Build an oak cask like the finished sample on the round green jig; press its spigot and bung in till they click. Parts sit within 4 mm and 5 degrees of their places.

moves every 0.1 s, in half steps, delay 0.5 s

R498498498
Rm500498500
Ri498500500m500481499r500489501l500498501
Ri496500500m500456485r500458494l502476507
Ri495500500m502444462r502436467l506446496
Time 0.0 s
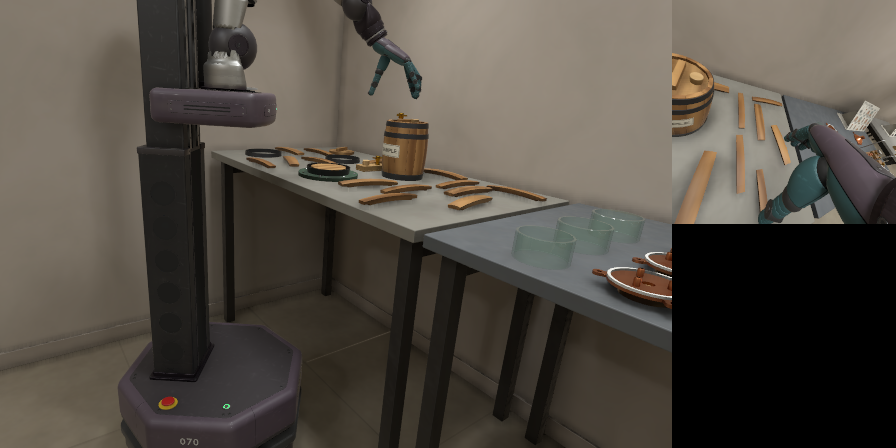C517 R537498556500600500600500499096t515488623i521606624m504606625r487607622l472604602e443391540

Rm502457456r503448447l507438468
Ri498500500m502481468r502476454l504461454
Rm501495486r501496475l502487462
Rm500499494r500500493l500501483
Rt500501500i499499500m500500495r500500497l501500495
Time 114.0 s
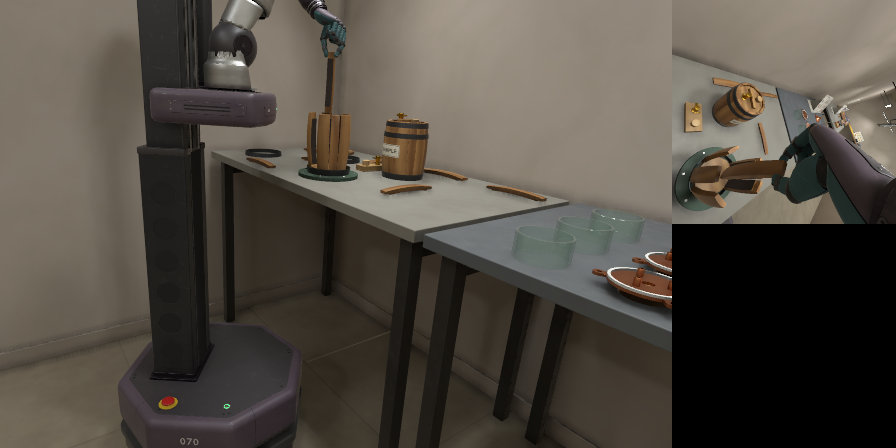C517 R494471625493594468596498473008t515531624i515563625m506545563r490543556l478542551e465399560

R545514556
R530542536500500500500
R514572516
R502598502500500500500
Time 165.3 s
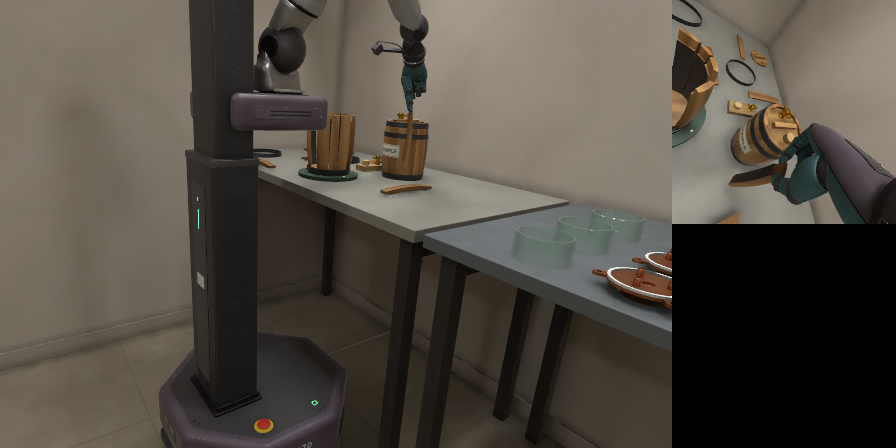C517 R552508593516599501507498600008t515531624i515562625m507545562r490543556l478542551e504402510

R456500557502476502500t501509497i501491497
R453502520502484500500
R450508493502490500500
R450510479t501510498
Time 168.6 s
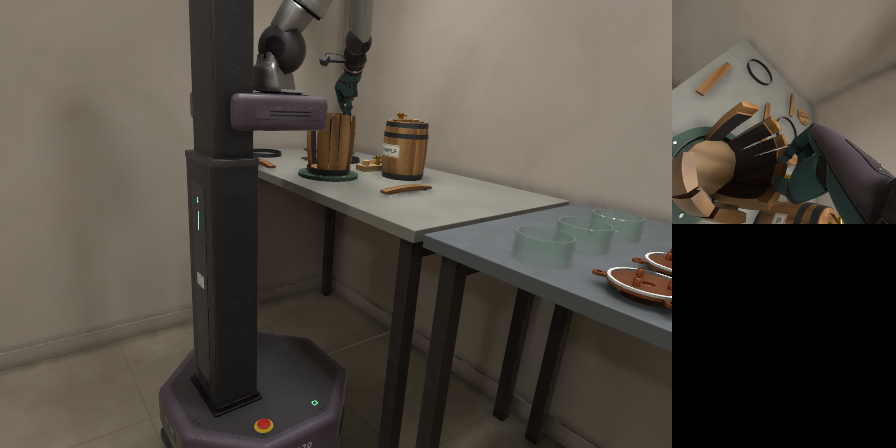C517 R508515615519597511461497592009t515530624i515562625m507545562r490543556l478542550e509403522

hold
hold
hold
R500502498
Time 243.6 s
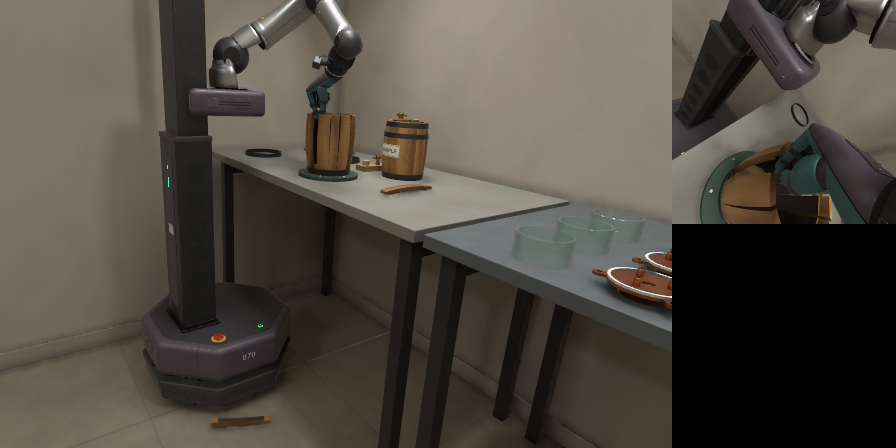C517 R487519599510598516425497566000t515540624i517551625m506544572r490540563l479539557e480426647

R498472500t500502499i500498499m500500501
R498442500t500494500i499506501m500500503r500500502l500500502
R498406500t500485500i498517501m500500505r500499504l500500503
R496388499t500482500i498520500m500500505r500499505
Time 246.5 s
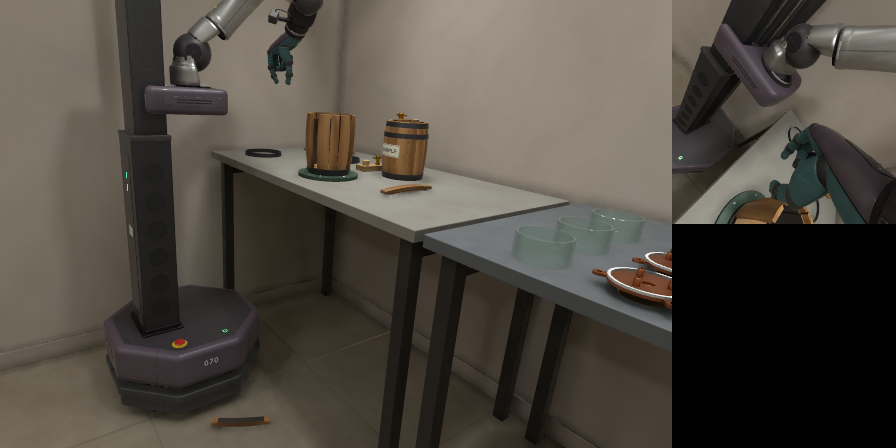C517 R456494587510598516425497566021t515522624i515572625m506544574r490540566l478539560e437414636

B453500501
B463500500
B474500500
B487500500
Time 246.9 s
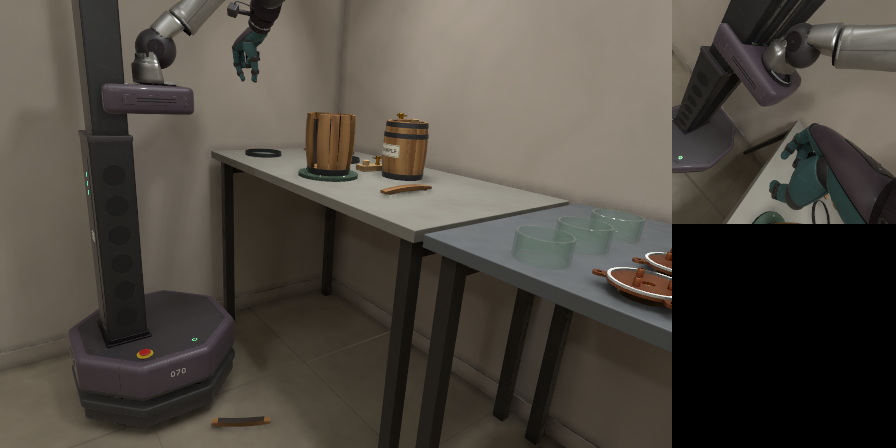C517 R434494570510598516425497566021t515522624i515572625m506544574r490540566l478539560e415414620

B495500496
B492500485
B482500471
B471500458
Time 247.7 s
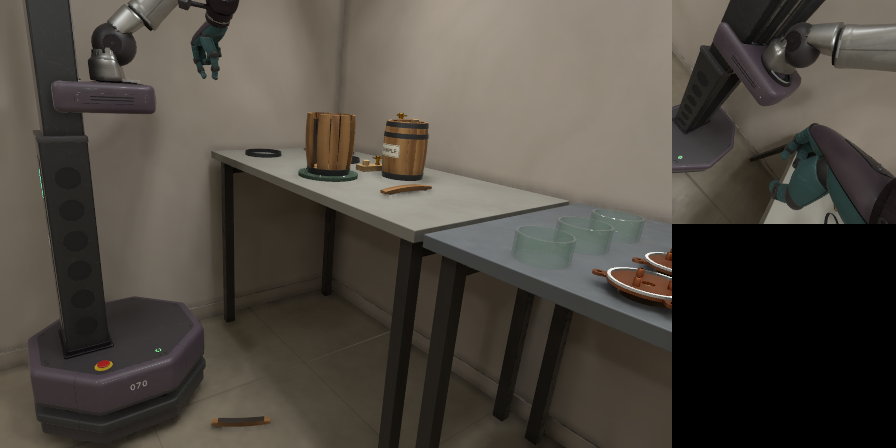C517 R413494554510598516426497567021t515522624i515572625m506544574r490540566l478539560e395414604

B453501428
B454501431
B458500436
B464500445
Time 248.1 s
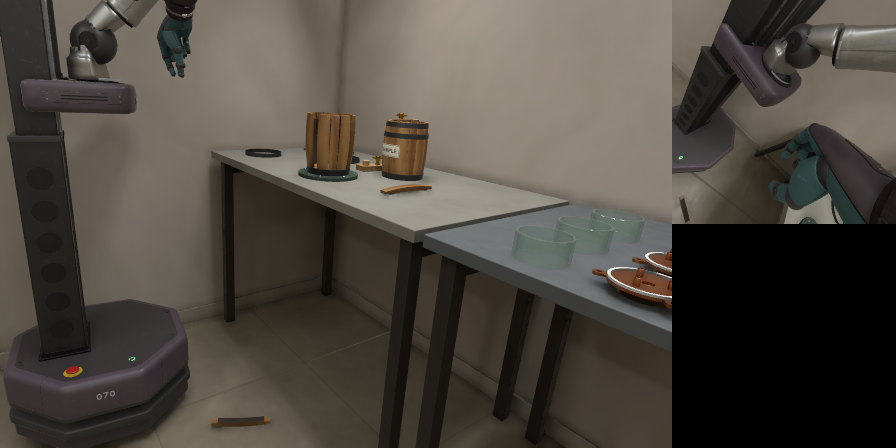C517 R396494532513598514437497578021t515522624i515572625m506544574r490540566l478539560e386414584

B472500456
B480500468
B489500482
hold
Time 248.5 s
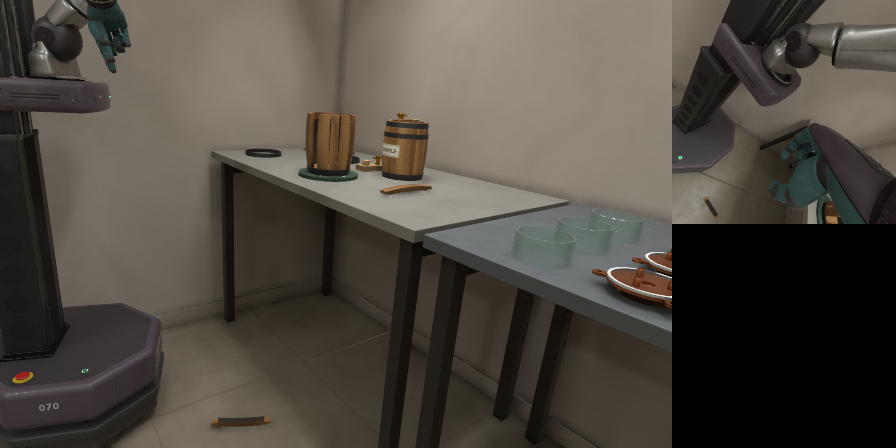C517 R368494507515598511455497589021t515522624i515572625m506544574r490540566l478539560e369414560

hold
hold
hold
hold
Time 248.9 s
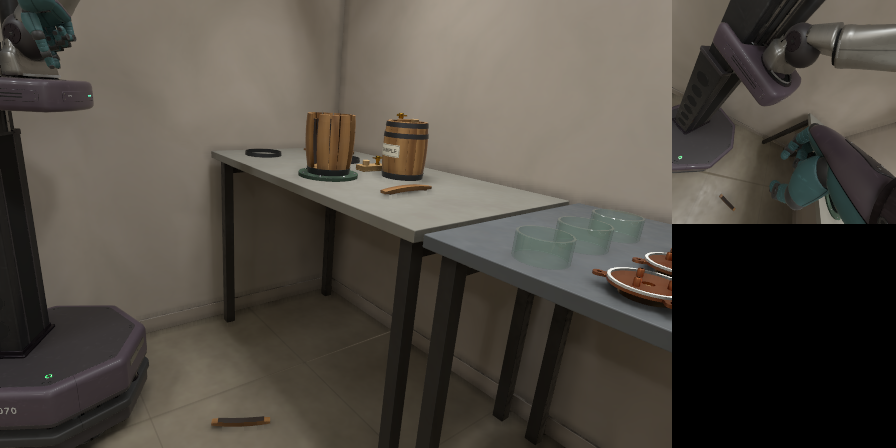C517 R347494494517598509468497595021t515522624i515572625m506544574r490540566l478539560e356414546

hold
R498500500500498498500
R502504500501494496500
R506510501499490494500
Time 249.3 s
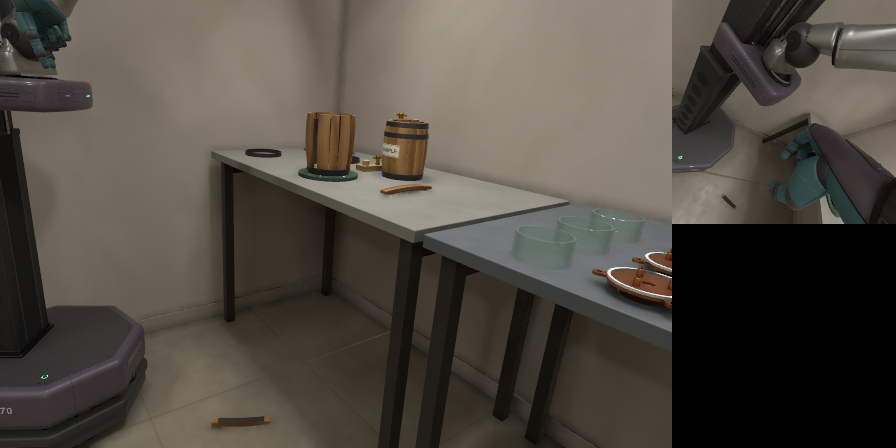C517 R346494494517598508469497595021t515522624i515572625m506544574r490540566l478539560e355414546

R512516502499482490500
R516522502498474486500
R520528503499466480500
R526534505499460476500
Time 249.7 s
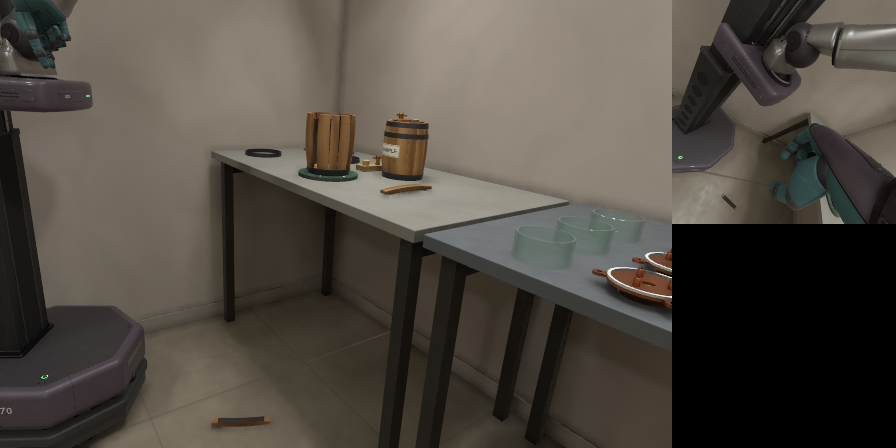C517 R346494494517598509469497595021t515522624i515572625m506544574r490540566l478539560e355414546

R531540506500454472500e506506501
R537546509500446470500
R543550514500438466500
R546552520501432462500
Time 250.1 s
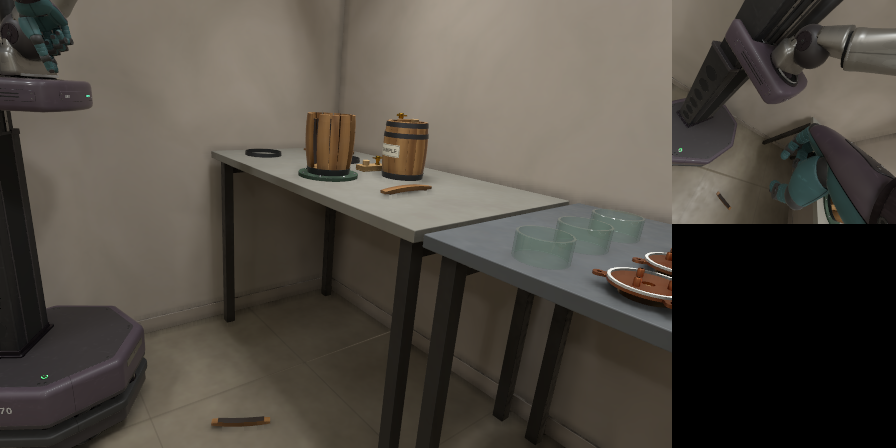C517 R348497494522597510459500591021t515522624i515572625m506544574r490540566l478539560e355414546

R549554527503428460500
R550554533503422458500
R553556539506418454500
R555556545506414452500
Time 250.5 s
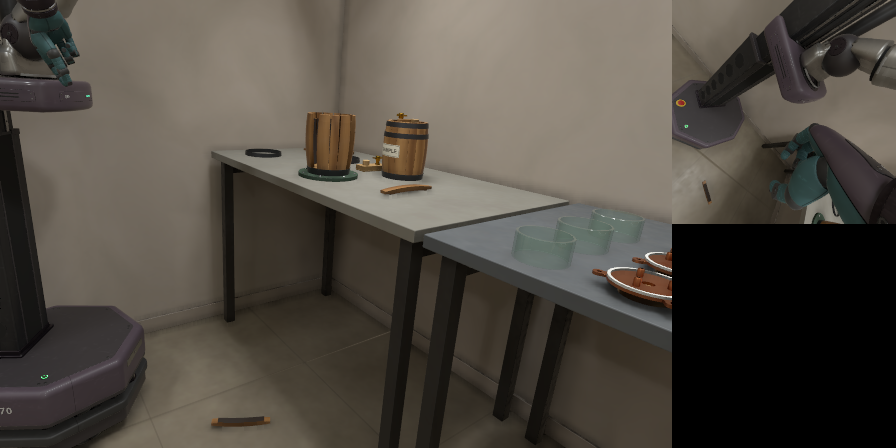C517 R354504495534593517436509577021t515522624i515572625m506544574r490540566l478539560e356415546

R553556553508410451500
R553556559509406449500e507506505
R550554567511402449500
R547552573511400449500
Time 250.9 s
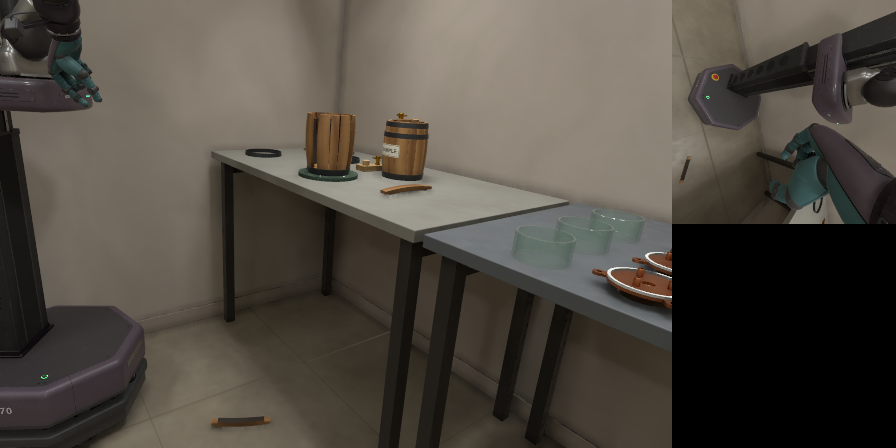C517 R364513500543583536413526542021t515522624i515572625m506544574r490540566l478539560e356415546

R544548576511400449500
R540546578511400449500
R536544581513400449500
R531542583513400449500
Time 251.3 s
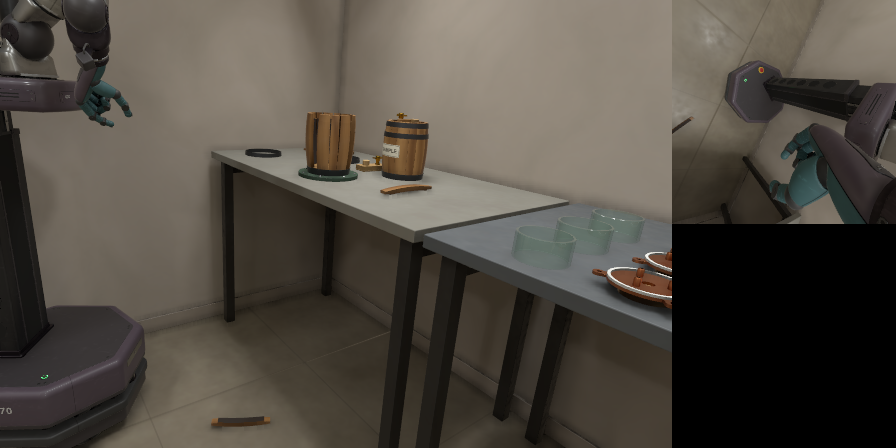C517 R374523510538567564415553495021t515522624i515572625m506544574r490540566l478539560e357415546

R529538583510402451500
R526534580510406451500
R522532578510410453500e505504505
R519530573508414455500
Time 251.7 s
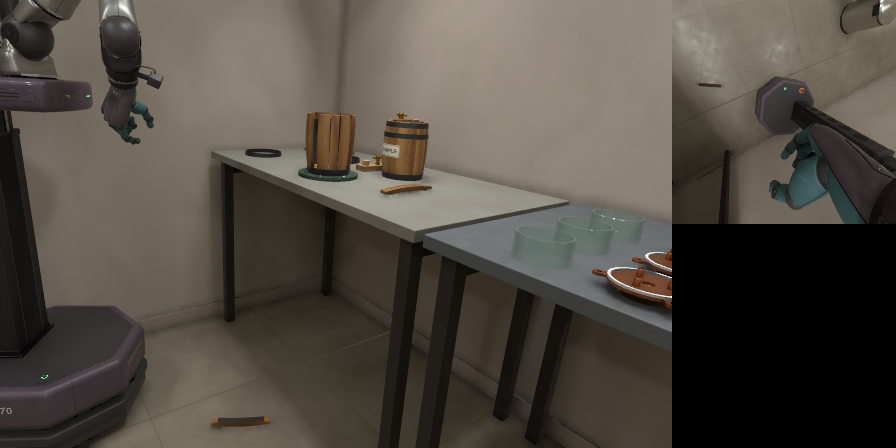C517 R382532524509554584453576456021t515522624i515572625m506544574r490540566l478539560e358416546

R517526571508416457500
R517522567505422458500
R516518561505428462500
R515516556505434464500e503504504
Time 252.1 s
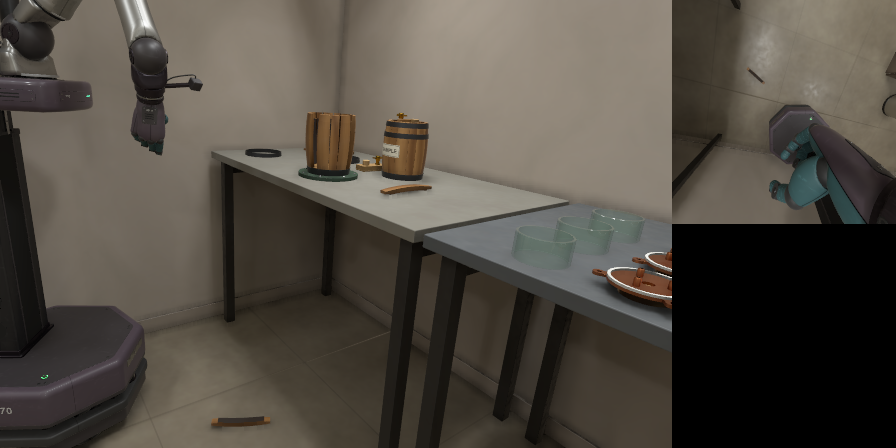C517 R386539539473550582509586450021t515522624i515572625m506544574r490540566l478539560e358417546

R513514552504440468500
R510512548504446470500
R509510540501454474500
R508506531501462478500
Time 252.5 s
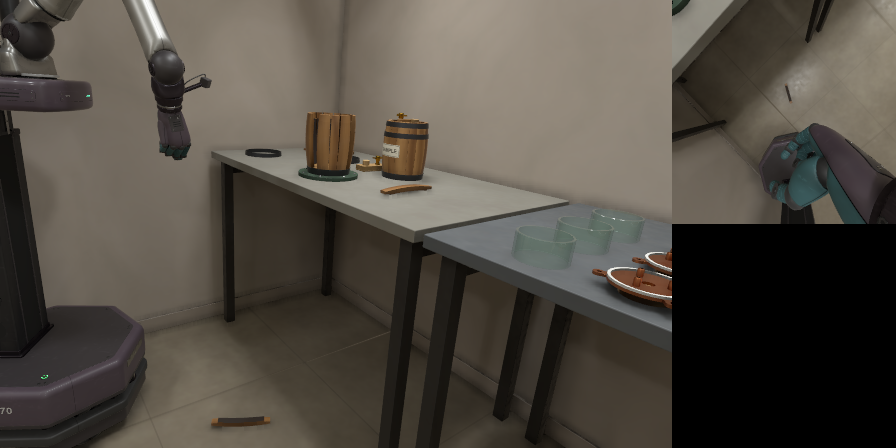C517 R389545551448558563554580471021t515522624i515572625m506544574r490540566l478539560e359418546

R507504525500470482500e503502504
R505504521502478488500
R502502514501486492500
R501500508501492496500
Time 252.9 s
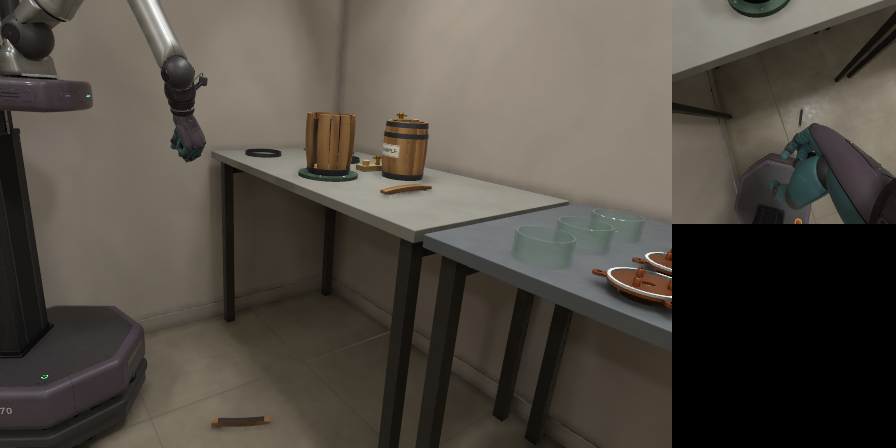C517 R392548560440568542575567499021t515522624i515572625m506544574r490540566l478539560e360418547

hold
hold
R498500498
hold
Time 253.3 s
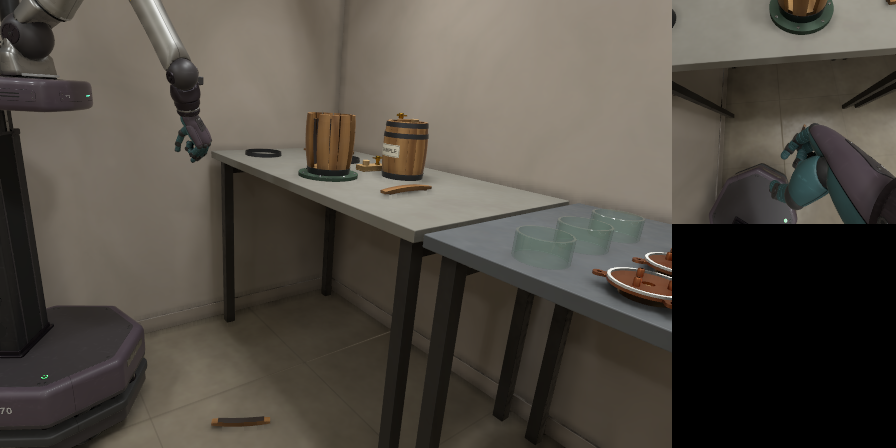C517 R393549565441575530580557516021t515522624i515572625m506544574r490540566l478539560e360418547

hold
hold
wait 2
R500498498
hold
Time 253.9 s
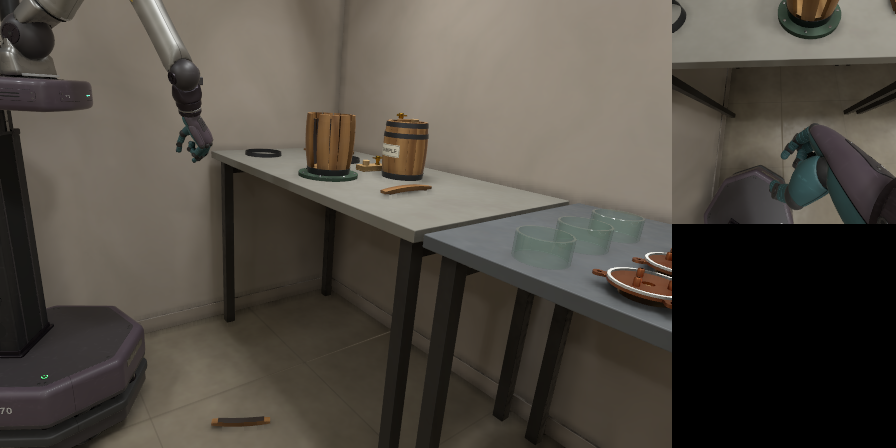C517 R394550566441576528581556519021t515522624i515572625m506544574r490540566l478539560e360418547

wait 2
R498500500
R498502500
R498508500e498510500
R498516500e498518500
R498524500e498526500
R498530500e500532500
R498538498e500540500
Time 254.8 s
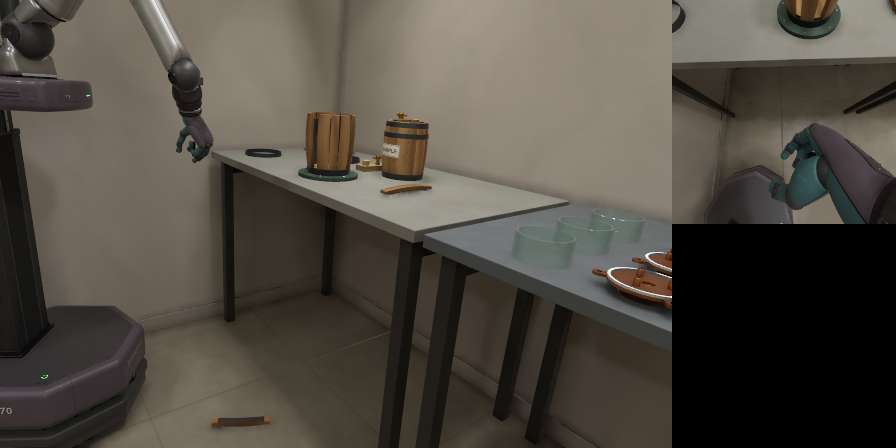C517 R394550566441576528581556519021t515522624i515572625m506544574r490540566l478539560e360418547

R498546498e500548500
R498552498e502554500
R498560500e506558499
R498560500e506558499
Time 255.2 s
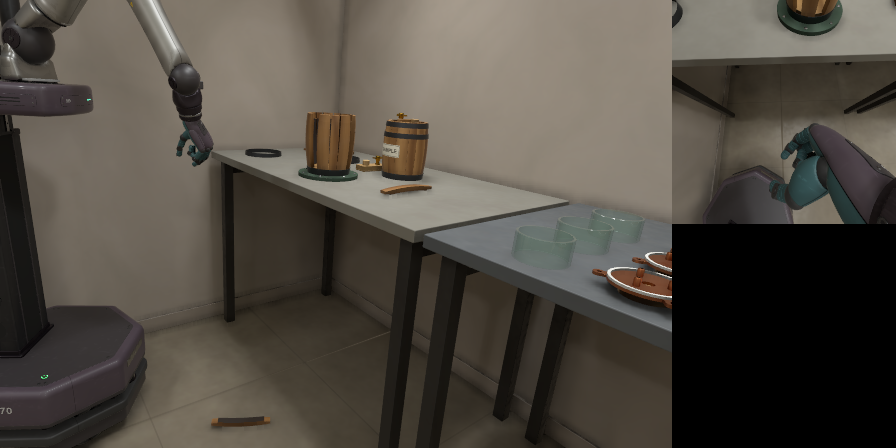C517 R394553566441576528581556518021t515522624i515572625m506544574r490540566l478539560e360421547

R498556500e504556499
R498550500e500552500
R498550500e500552500
R498550500e500552500
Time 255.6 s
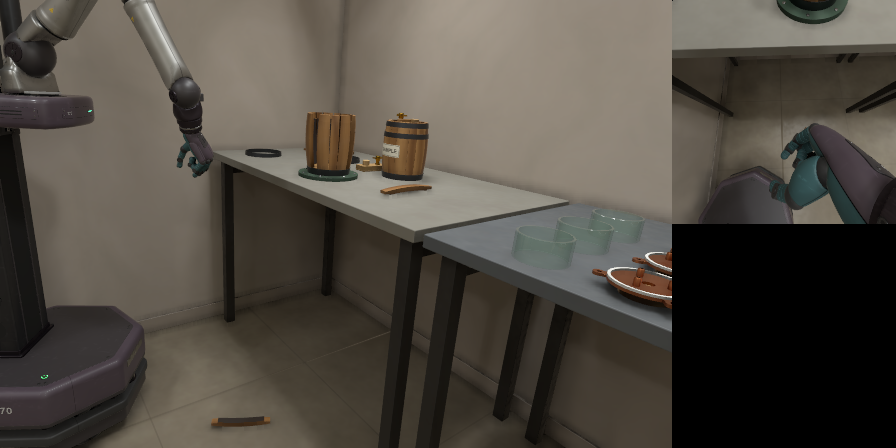C517 R394562566441576528581556519021t515522624i515572625m506544574r490540566l478539560e360429547

R500550500e500552500
R500550500e500552500
R498552500e502552500
R498550500e502550500
